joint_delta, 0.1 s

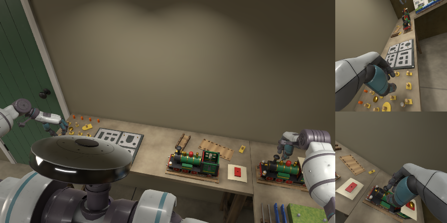R joints 72 101 -42 100 96 -55 3, 601 -683 257, 0 0 -100, 100 0 0, 16, tips 21 40 153, 34 76 155, 9 76 155. L joints 94 91 -72 100 124 -61 -60, 590 529 141, 3 -6 -100, -52 85 -7, 20, tips 21 -38 153, 34 -78 155, 9 -78 155. Torso joints 442. Base. Camera -212 -284 1115, 75 15 -64, 21 -98 1

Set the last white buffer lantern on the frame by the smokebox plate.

R500499501499499498500501t500499500i500500500m500500500 L467509483462510549479500t499500500i500500500m500500500
